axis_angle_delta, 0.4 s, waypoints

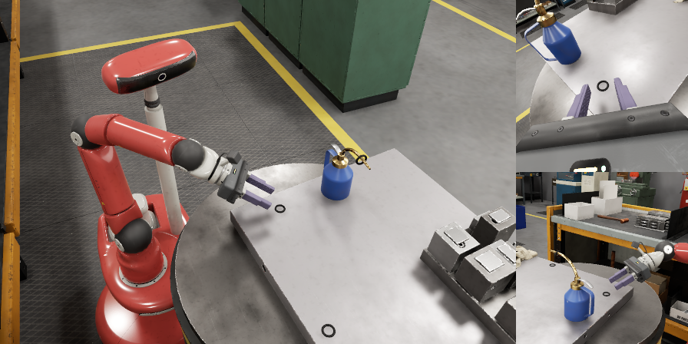R 342 346 944, 48 74 -48, 84 -54 0, 44. Camera 1022 37 1706, -68 28 -67, 39 92 0

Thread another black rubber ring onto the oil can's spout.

position: 0.3 0.6 -0.4
